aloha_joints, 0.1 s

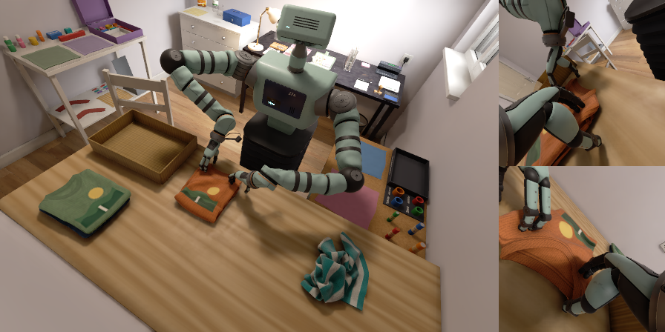R joints 100 56 -114 135 55 -88 149, 425 -145 23, 12 -1 -99, 99 -4 12, 54, tips 12 6 105, 18 73 105, 3 73 105. L joints 65 43 -61 96 116 -66 -24, 445 17 22, -1 -10 -99, 12 99 -10, 54, tips 12 -6 104, 18 -72 105, 3 -73 105. Torso joints 265. Base. Camera 962 245 794, -62 -24 -75, -49 86 12
[1.134, 0.747, -1.063, 1.684, 2.031, -1.153, -0.418, 0.67, 0.012, -0.006, 0.104, 0.018, -0.072, 0.105, 0.003, -0.073, 0.105, 1.752, 0.973, -1.998, 2.350, 0.959, -1.532, 2.599, 0.67, 0.012, 0.006, 0.105, 0.018, 0.073, 0.105, 0.003, 0.073, 0.105, 0.265, 0.000, 0.000, 0.000]

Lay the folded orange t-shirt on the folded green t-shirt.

[1.123, 0.743, -1.064, 1.679, 2.020, -1.147, -0.428, 0.68, 0.012, -0.005, 0.104, 0.018, -0.073, 0.105, 0.003, -0.073, 0.105, 1.739, 0.963, -2.006, 2.342, 0.940, -1.534, 2.611, 0.67, 0.012, 0.006, 0.105, 0.018, 0.073, 0.105, 0.003, 0.073, 0.105, 0.264, 0.000, 0.000, 0.000]
